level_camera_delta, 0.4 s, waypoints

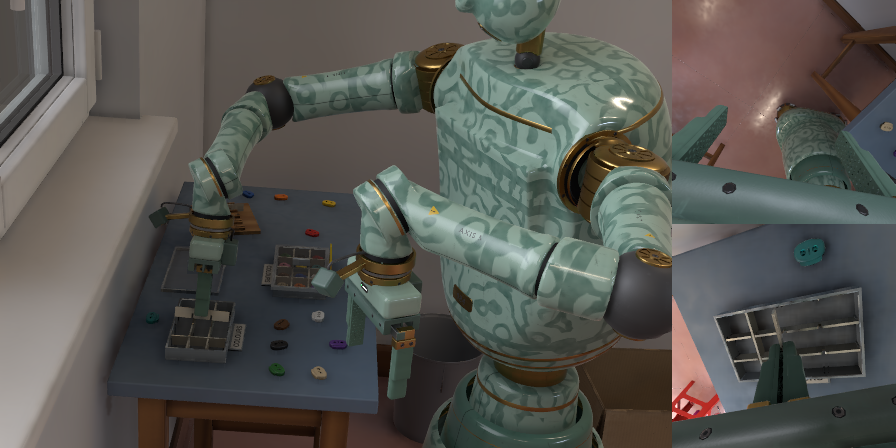R -152 818 1404, -6 98 -21, 0 21 98, 1. L 98 678 1061, 0 100 1, -39 0 92, 110. Base. Camera 868, 3 42 91, 100 -7 0

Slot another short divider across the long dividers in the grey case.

R499500501500500500499 L500500500 B500500500
